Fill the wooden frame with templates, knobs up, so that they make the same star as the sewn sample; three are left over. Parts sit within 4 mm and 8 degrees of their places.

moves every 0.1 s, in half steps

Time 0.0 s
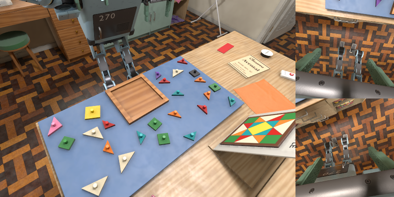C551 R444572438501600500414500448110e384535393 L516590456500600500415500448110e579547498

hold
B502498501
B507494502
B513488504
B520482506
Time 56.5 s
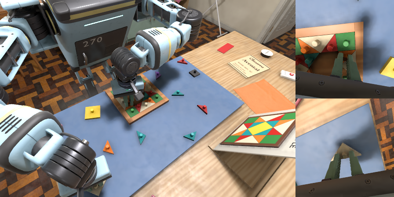C551 R469631276501600500411501454022e402574314 L488632351501600501405501468010e543571405

hold
hold
R500498500500500500478 L500500500498500500511
hold
L500500500
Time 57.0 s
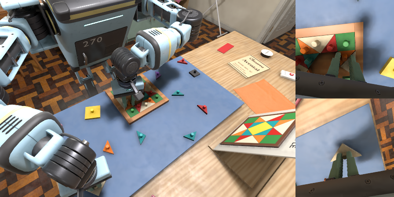C551 R469631276501600500411501454011e402574314 L488632351501600500405501468021e543571405

hold
R500496500 L500496500
R500478502 L500476500
R502456508 L504458500
R505452524500498500500 L520466501
R506460546 L542486502500502498500
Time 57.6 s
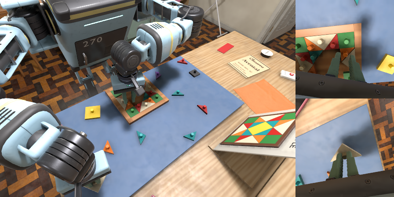C551 R470624278501600500411501454011e401571313 L490626351501600500405501468021e544568406

R511478572500496502500 L568496501502504500500
R513490590500494500500 L588498501e545494538
R516496599 L596498500500502500500
R516496601502496500500 L598498500500504498500
R516496601502494500500 L598498500500504500500
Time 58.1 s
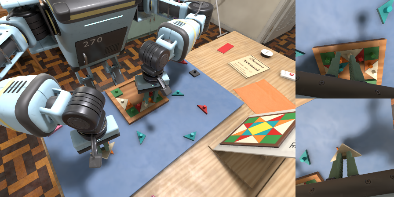C551 R473620302501600499413500450011e397570313 L513625352501600501404501471021e555567415

R516498601502494500500e506494500 L596500500500504500500
R514500604e518490501 L598500500
R514500602502496502500 L598500502500502500500
R516500599502494500500 L598500500500504500500
R516504601502494500500 L598506500500504500500
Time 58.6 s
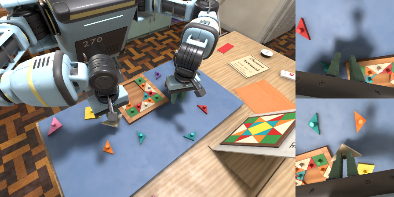C551 R477620329500600500416500446011e402568314 L539625352500600501403501474021e563568425

R516500601500496500500 L596502500
R514502602500496500500 L594502502500502498500
R514502600502494500500 L586504501500504498500
R514504600502494500500e561494514 L574504499500504498500
R516506601500496500500e567490518 L554502500
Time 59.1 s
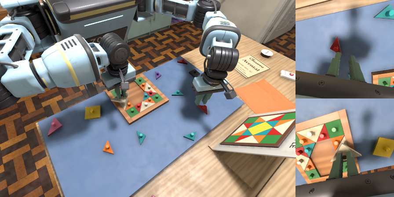C551 R481621356500600500418500442011e415568316 L563626353501600501403501477021e566570429

R516504597500496500500 L536500501500502500500
R513504586502494500500 L518500501
R509506572502494500500
R506504550
R505502530500498500500
